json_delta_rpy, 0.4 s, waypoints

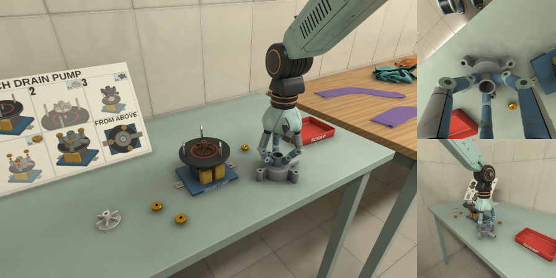R 441 95 55, -1 0 -100, 67 74 -1, 26, tips 0 -21 146, 18 11 145, -18 10 145. Camera -51 311 422, 86 -6 -51, -10 -99 -5

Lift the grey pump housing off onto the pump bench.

{"arm": {"position": {"x": 0.2, "y": 0.0, "z": -0.4}, "rotation": {"roll": 0.0, "pitch": -0.1, "yaw": 0.0}, "grip": 0.23, "thumb": {"thumb_x": 0.0, "thumb_y": -4.7, "thumb_z": 0.2}, "index": {"index_x": 3.6, "index_y": 2.4, "index_z": 0.5}, "middle": {"middle_x": -3.6, "middle_y": 2.3, "middle_z": 0.4}}}
